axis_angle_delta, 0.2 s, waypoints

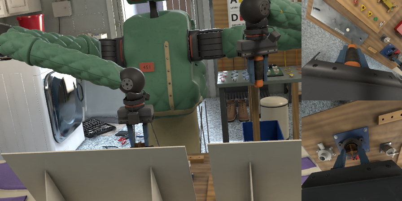R 642 -11 102, 0 0 -100, 4 100 0, 36. L 624 380 281, 0 0 -100, 30 -95 0, 29. Camera 1869 259 584, -95 -17 -27, -14 98 -12

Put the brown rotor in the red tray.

right position: 0.0 0.0 1.6; gripper: 2.2
left position: 0.0 0.0 0.0; rotation: -0.85 -0.01 -0.53 0.1; gripper: 0.0
